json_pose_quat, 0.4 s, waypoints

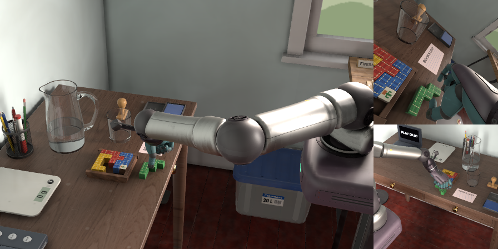R 580 -38 32, 0 0 -100, 5 -100 0, 28, tips 16 17 107, 16 76 108, 6 43 73, -10 40 64, -21 39 58. Camera 192 1134 977, 20 -81 -55, -97 -26 3
{"arm": {"position": [0.580, -0.038, 0.032], "rotation": [0.002, 1.000, 0.026, 0.001], "gripper": 0.028, "thumb": [0.016, 0.017, 0.107], "index": [0.016, 0.076, 0.108], "middle": [0.006, 0.043, 0.073], "ring": [-0.010, 0.040, 0.064], "little": [-0.021, 0.039, 0.058]}}

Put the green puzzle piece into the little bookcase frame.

{"arm": {"position": [0.579, -0.038, 0.018], "gripper": 0.030, "thumb": [0.016, 0.015, 0.107], "index": [0.016, 0.078, 0.107], "middle": [0.006, 0.043, 0.075], "ring": [-0.010, 0.040, 0.066], "little": [-0.021, 0.039, 0.059]}}
